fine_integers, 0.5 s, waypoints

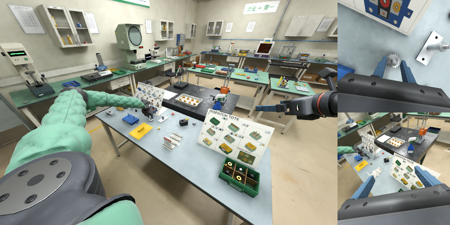R 673 -60 526, 56 63 -54, 76 -65 4, 110. L 785 744 47, 34 6 -94, 18 -98 0, 38. Base. Camera 136 56 757, 67 47 -58, 57 -82 0
67336,-5987,52553,-22335,-10625,-12429,11000,78464,74441,4738,-30516,-2771,-5452,3798,0,0,0

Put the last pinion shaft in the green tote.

67271,-6018,52589,-22319,-10620,-12451,11000,78571,74368,4538,-30503,-2760,-5487,0,-2,0,-5
